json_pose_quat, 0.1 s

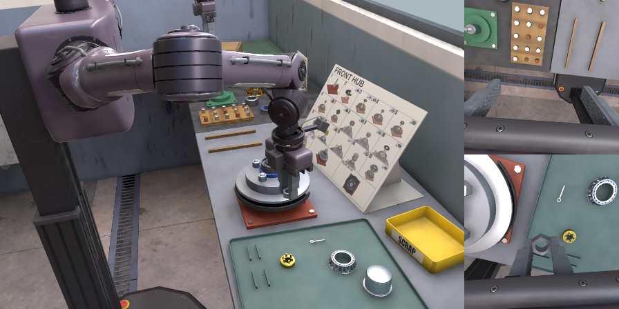R 451 -271 151, 0 0 -100, 32 -95 0, 23. L 403 435 344, 0 0 -100, 0 -100 0, 110. Base. Camera 199 -1010 705, 15 85 -50, 98 -21 -7
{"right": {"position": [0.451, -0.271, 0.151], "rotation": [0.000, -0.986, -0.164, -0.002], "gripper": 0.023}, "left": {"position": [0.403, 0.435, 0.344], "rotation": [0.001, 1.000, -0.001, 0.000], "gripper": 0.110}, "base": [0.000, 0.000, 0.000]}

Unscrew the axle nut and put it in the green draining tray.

{"right": {"position": [0.450, -0.290, 0.125], "rotation": [0.000, -1.000, -0.029, -0.003], "gripper": 0.015}}
